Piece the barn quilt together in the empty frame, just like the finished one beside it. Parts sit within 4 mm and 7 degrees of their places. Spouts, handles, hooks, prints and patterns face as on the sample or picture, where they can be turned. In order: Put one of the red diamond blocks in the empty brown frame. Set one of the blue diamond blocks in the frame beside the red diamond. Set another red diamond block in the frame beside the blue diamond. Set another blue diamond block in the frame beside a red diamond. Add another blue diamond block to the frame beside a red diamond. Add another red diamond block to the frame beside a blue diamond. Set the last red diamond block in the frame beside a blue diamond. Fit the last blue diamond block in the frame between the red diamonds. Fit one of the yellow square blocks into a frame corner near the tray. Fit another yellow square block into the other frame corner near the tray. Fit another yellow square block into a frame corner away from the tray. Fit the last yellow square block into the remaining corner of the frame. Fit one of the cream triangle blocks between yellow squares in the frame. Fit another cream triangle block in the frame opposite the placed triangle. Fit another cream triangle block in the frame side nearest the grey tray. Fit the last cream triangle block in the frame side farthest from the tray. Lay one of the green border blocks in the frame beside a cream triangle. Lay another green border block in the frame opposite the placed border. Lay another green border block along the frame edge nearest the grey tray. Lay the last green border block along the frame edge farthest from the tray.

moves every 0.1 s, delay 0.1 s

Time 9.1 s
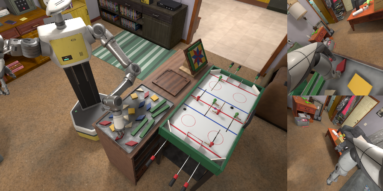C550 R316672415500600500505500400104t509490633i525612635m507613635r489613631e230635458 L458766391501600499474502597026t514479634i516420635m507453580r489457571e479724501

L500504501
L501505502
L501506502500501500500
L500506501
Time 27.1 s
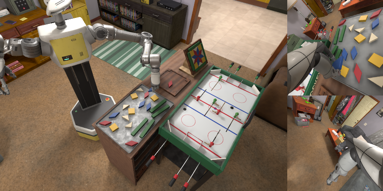C550 R317672416500600500505500400104t509490633i525612635m507613635r489613631e230635458 L521745480499599515495485599018t515473634i516426635m507452570r489454562e502701584

L530513547493505500500t499493498
L531517546494504500500t499493499
L531520544495503500500t499493499
L530521543496502500500t499493499
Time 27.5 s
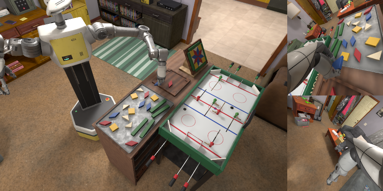C550 R317672416500600500505500400104t509490633i525612635m507613635r489613631e230635458 L534752499500600506502494600018t515473634i516426635m507452570r489454562e495700599

L528522540497501500500t499493498
L526522537497501499500t499493498
L522520531497501499500t499493499
L516518524498501500500t499493499
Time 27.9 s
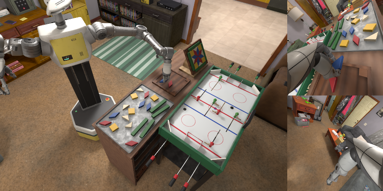C550 R317672416500600500505500400104t509490633i525612635m507613635r489613631e231635458 L546761515500600500504500600018t515473634i516426635m507452570r489454562e491704604

L510514515t499493499
L505510508t499493498
L502505503t499493498
Lt499493498
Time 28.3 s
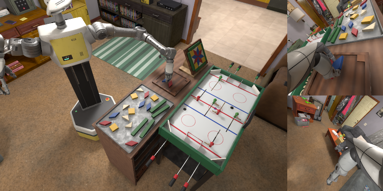C550 R317672416500600500505500400104t509490633i525612635m507613635r489613631e231635458 L550767521499600498505502600018t515473634i516426635m507452570r489454562e490707604

Lt498493499
L498498501t498493499
Lt498493499
Lt498493499
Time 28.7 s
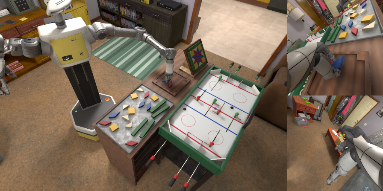C550 R317672416500600500505500400104t509490633i525612635m507613635r489613631e231635458 L550767521499600498505502600018t515473634i516426635m507452570r489454562e490707604

L499502500500501499500t498493498
L499506500t498493498
L499509500t498493498
L499509500t498493499
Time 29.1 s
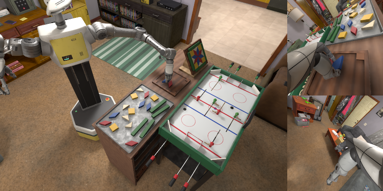C550 R317672416500600500505500400104t509490633i525612635m507613635r489613631e231635458 L550769521500600499506501600018t515473634i516426635m507452570r489454562e490708603

L500507500t498493499
L502505500t498493499
L503503500t498493498
L503501500t498493498
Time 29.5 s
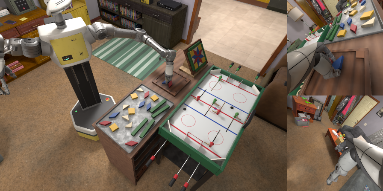C550 R317672416500600500505500400104t509490633i525612635m507613635r489613631e231635458 L551773521500600499506501600018t515474634i516426635m507452570r489454562e490710602

Lt498493498i501507499
Lt498493499
Lt498493499
Lt498493499
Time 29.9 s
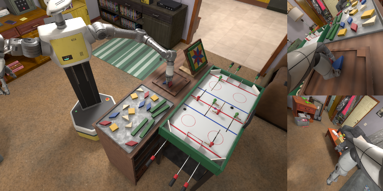C550 R317672416500600500505500400104t509490633i525612635m507613635r489613631e231635458 L552773521500600499506501600018t515474634i516426635m507452570r489454562e490710601

Lt498492499i501506499
Lt498492498
Lt498492498
Lt498493498
Lt497493498
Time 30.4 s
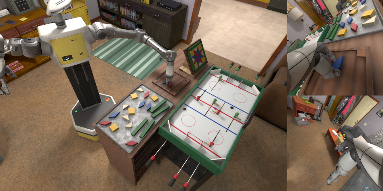C550 R317672416500600500505500400104t509490633i525612635m507613635r489613631e231635458 L552773521500600499506501600018t515473634i516426636m507452570r489454562e490710601

L498499500t497493498
Lt497493499
Lt497493499
Lt499496499i501503499
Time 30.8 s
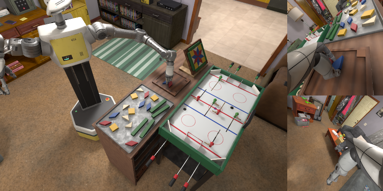C550 R317672416500600500505500400104t509490633i525612635m507613635r489613631e231635458 L551773520500600499506501600018t515473634i516426636m507452570r489454562e490710601

Lt500500499i500499500
hold
Lt500501500
Lt500501500i500499500
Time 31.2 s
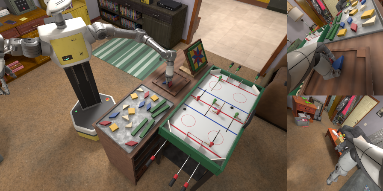C550 R317672416500600500505500400104t509490633i525612635m507613635r489613631e231635458 L551773520500600499506501600020t515474633i516424636m507452570r489454562e490710601

Lt500502500
Lt500502500i500498500
Li500497500m500500501r500500501
L498494499i500498500m500501505r500502505
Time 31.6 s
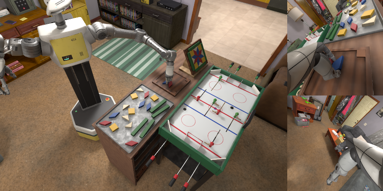C550 R317672416500600500505500400104t509490633i525612635m507613635r489613631e231635458 L551773520500600499506501600022t514476633i516423636m507452570r489454562e490710601

L496486495m500500507r500502507
L491478488501499500500m499500507
L484472480501498500500m499500505r500501504
L478468472501498500500t500501501
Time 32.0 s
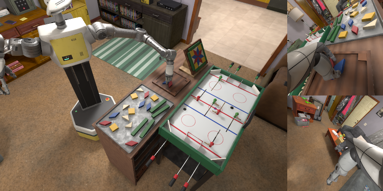C550 R317672416500600500505500400104t509490633i525612635m507613635r489613631e231635458 L549767517500600499505501600023t514477634i516421636m507453578r489456569e491706602

L475467466501498500500m500500502r500500502
L473468462501497500500
L472470461501496501500
L472471460501496501500
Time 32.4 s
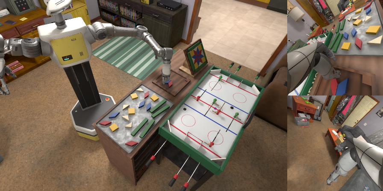C550 R317672416500600500505500400104t509490633i525612635m507613635r489613631e231635458 L539754502500600502500498600024t514478634i517421636m507453580r489456571e495701599

L471474459501497500500
L471476458501496500500
L471479456501495500500
L471483455501495500500
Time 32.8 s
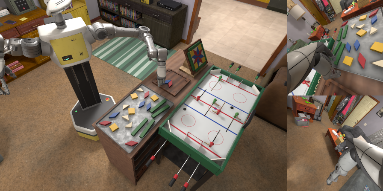C550 R317672416500600500505500400104t509490633i525612635m507613635r489613631e231635458 L527743484500600504494496600024t514478634i517421636m507453580r489456571e501700588

L471488453501495500500
L472494452500494501500
L472500452500494500500
L473505452499494500500e498527451
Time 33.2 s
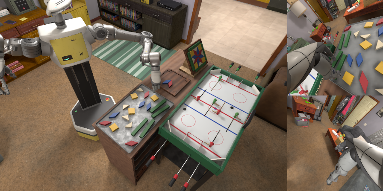C550 R317672416500600500505500400104t509490633i525612635m507613635r489613631e231635458 L516740464499600506486494599024t514478634i517421636m507453580r489456571e504706569

L474508452496494499500e493530453
L474512453495496499500
L475516454494500499500
L477518454495505499500
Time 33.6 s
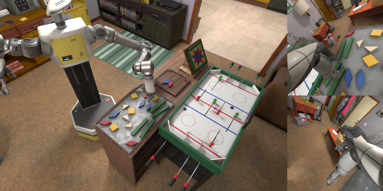C550 R316672415500600500505500400104t509490633i525612635m507613635r489613631e230635458 L505744443500600502480498598024t514478634i517421636m507453580r489456571e501717550

L479519454496509499500
L480518453498512500500
L481518452499514500500
L481516452499516500500
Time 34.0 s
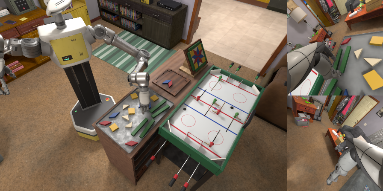C550 R316672416500600500505500400104t509490633i525612635m507613635r489613631e230635458 L496752422500600499493501600024t514478634i517421636m507453580r489456571e496721531

L481516451499516500500
L481515451499516500500
L481515452499517500500
L481514453498516500500
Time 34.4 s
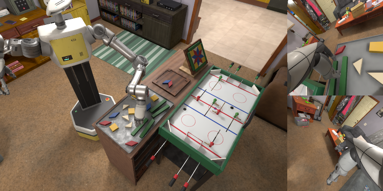C550 R316672415500600500505500400104t509490633i525612635m507613635r489613631e230635458 L488758401499600500517501599024t514478634i517421636m507453580r489456571e490718510

L483514455498515500500
L485514460499514500500
L488513468499511500500
L491511477499508500500
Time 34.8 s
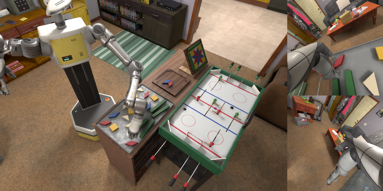C550 R316672415500600500505500400104t509490633i525612635m507613635r489613631e230635458 L481764382499600500537501593024t514478634i517421636m507453580r489456571e479712490

L495510487499505500500
L498507494
hold
L501500501499500500500
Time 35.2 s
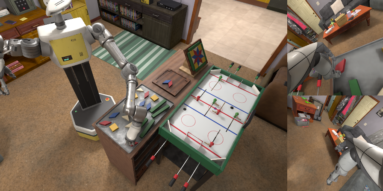C550 R316672415500600500505500400104t509490633i525612635m507613635r489613631e230635458 L479768376499600499543501590024t514478634i517421636m507453580r489456571e474710483

L501499502
hold
hold
hold
L501499503
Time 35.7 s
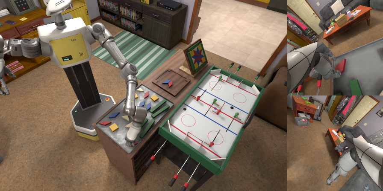C550 R316672415500600500505500400104t509490633i525612635m507613635r489613631e230635458 L479768376499600499543502590024t514478634i517421636m507453580r489456571e474710484

hold
hold
hold
L501503502t500501500i500499500
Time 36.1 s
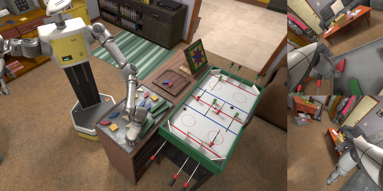C550 R316672415500600500505500400104t509490633i525612635m507613635r489613631e230635458 L479768377499600498543502590024t514478634i517421636m507453580r489456571e474710484

L501508502
L500511502
L500511502
L500510502
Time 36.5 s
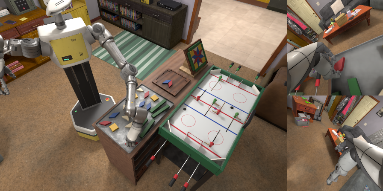C550 R316672415500600500505500400104t509490633i525612635m507613635r489613631e230635458 L480773377499600499543502590026t514478634i517420636m507453580r489456571e472711483

L500507502
L499503502
L500500502
hold
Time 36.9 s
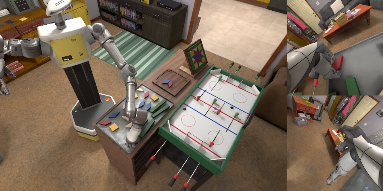C550 R316672415500600500505500400104t509490633i525612635m507613635r489613631e230635458 L480775377499600499543502590026t514478634i517420636m507453580r489456571e471712483

hold
Lt501497500i500502500
Lt501494500i500506500
Lt501494500
Lt501495500i500506500
Lt500499499i500502499
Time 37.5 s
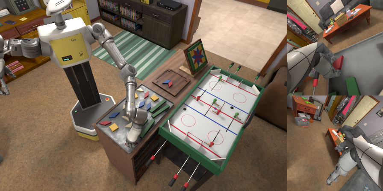C550 R316672415500600500505500400104t509490633i525612635m507613635r489613631e230635458 L480775377499600499543502590019t515474635i517424636m507453580r489456571e471712483

Lt500495498i500507498m500500499r500500499
Lt500492498i500508498m500500496r500500497
Lt500492499
Lt501492499m500500497r500500497
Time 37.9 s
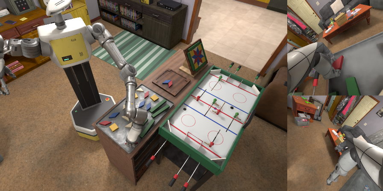C550 R316672415500600500505500400104t509490633i525612635m507613635r489613631e230635458 L480775377499600499543502590018t515473634i516426635m507453577r489456569e471712483

Lt500493499m500500497r500500497
Lt500493499m500500497r500500497
L500497502
L501490504t500493499m500500497r500499497
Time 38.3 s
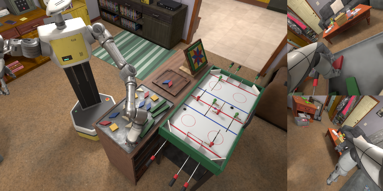C550 R316672415500600500505500400104t509490633i525612635m507613635r489613631e230635458 L480775377499600499543502590017t515473634i516425635m507453574r489456566e471712483

L503481506499501500500t500493498m500500497
L507471513498502501500t500493498i501507499r500499498
L511465521497503501500t500493498m500499498r500499498
L516463530496503502500t499493499
